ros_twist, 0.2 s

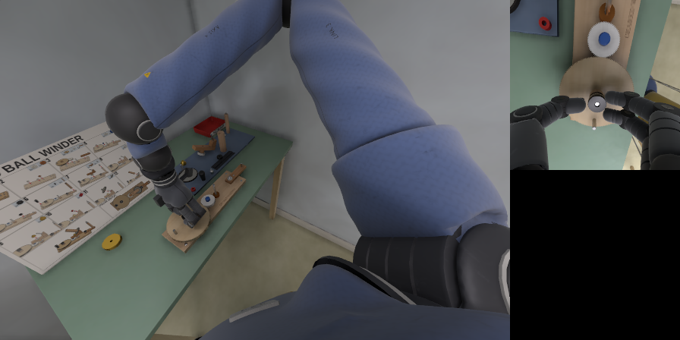R 498 34 66, -1 1 -100, -82 -58 1, 27, tips 0 -26 159, 15 24 160, -15 24 160. Base. Camera 129 -40 578, 63 -32 -70, -45 -89 0

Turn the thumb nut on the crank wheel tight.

twist: {linear: {x: -0.003, y: 0.003, z: -0.001}, angular: {x: 0.03, y: -0.03, z: 1.78}}
gripper: {position: 0.027}
thumb: {thumb_x: 0.000, thumb_y: 0.000, thumb_z: 0.000}
index: {index_x: 0.000, index_y: 0.000, index_z: 0.000}
middle: {middle_x: 0.000, middle_y: 0.000, middle_z: 0.000}
cmd_vel: {linear: {x: 0.000, y: 0.000}, angular: {z: 0.00}}
